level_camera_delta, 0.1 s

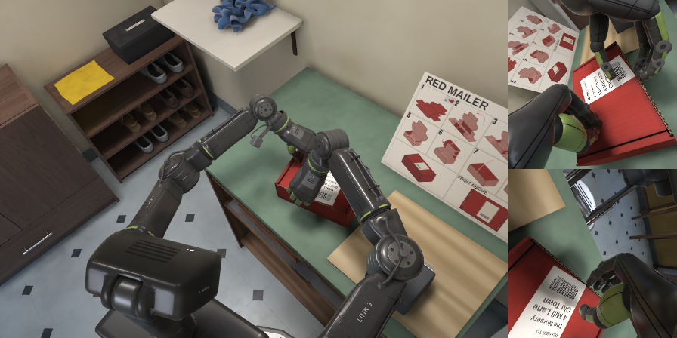R 1 925 603, -7 86 51, -57 38 -72, 31, tips 15 24 124, 21 70 125, 4 70 126, -13 70 122, -27 72 109. L -8 935 710, 2 100 -1, -91 2 41, 0, tips 13 -42 121, 22 -49 125, 4 -49 124, -13 -51 121, -28 -53 109. Base. Camera 1025, -14 79 60, 99 17 0

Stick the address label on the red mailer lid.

R500501500500500500500t500500500m500499500r500500500l500500500 L499504500500500501500t500498500i500501500m499498501r500500500l500500500 B500500500
